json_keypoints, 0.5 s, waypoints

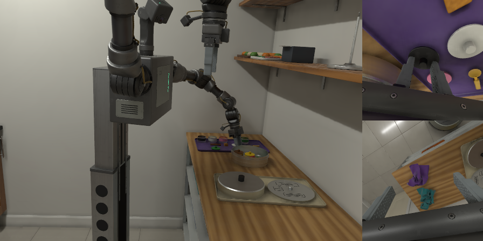R 377 -399 567, 0 0 -100, 0 100 0, 110. L 492 567 29, 30 -16 -94, 47 88 0, 31. Base. Camera 468 -1245 624, -19 95 -24, 98 21 5
{"right": {"points": [376.9, -399.1, 686.7, 376.9, -464.1, 566.7, 377.0, -334.1, 566.7]}, "left": {"points": [456.1, 586.6, 141.6, 504.0, 589.7, 28.7, 480.5, 545.1, 28.8]}, "base": [0.0, 0.0, 0.000]}

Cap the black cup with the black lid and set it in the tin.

{"right": {"points": [376.9, -399.2, 686.7, 376.8, -464.2, 566.7, 376.9, -334.2, 566.7]}, "left": {"points": [456.7, 586.2, 141.4, 497.5, 575.8, 28.6, 488.1, 558.2, 28.6]}, "base": [0.0, 0.0, 0.001]}
